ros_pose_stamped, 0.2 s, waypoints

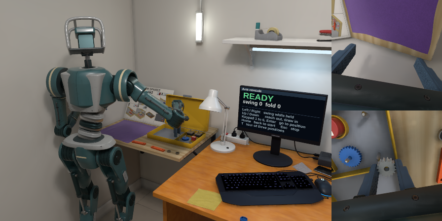R 368 -412 72, 0 0 -100, -96 28 1, 32. L 428 196 146, 56 -11 -82, -71 45 -54, 110. Base. Camera -1352 -874 813, 91 28 -31, 29 -96 -2
right_pose: {position: {x: 0.3675, y: -0.4124, z: 0.0718}, orientation: {x: 0.601, y: -0.799, z: -0.003, w: 0.001}}
right_gripper: {position: 0.0319}
left_pose: {position: {x: 0.4276, y: 0.1963, z: 0.1461}, orientation: {x: -0.486, y: 0.822, z: -0.199, w: 0.220}}
left_gripper: {position: 0.1100}
base: {forward: 0.0000, left: 0.0000, turn_left: 0.000}

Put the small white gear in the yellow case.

right_pose: {position: {x: 0.4300, y: -0.4456, z: 0.0668}, orientation: {x: 0.602, y: -0.799, z: 0.000, w: -0.001}}
right_gripper: {position: 0.0211}
left_pose: {position: {x: 0.4270, y: 0.1971, z: 0.1456}, orientation: {x: -0.486, y: 0.822, z: -0.199, w: 0.220}}
base: {forward: -0.0002, left: 0.0000, turn_left: 0.000}
